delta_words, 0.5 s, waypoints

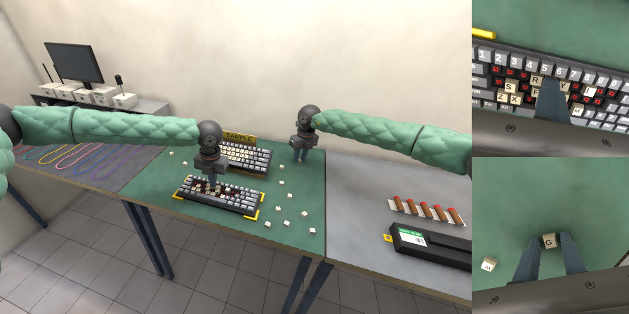R 285 560 733, 0 100 0, 95 0 32, 28. L -84 532 548, 0 100 0, 95 0 -32, 0. Camera 576, 0 60 80, 100 0 0

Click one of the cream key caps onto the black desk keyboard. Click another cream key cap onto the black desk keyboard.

R down 2 away 1 close 28 L down 8 near 1 tipaway 0 open 1
